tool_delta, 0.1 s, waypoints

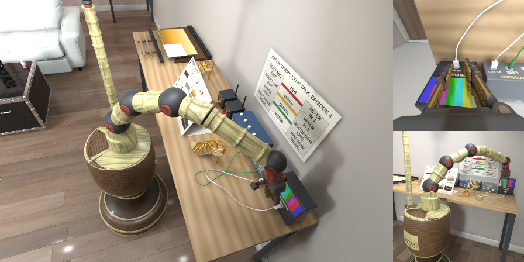R 407 880 406, 31 95 -3, -29 13 95, 32. Base. Camera 1854, 6 75 66, 100 -8 0

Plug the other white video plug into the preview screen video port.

R505508473508495499500 B500500500
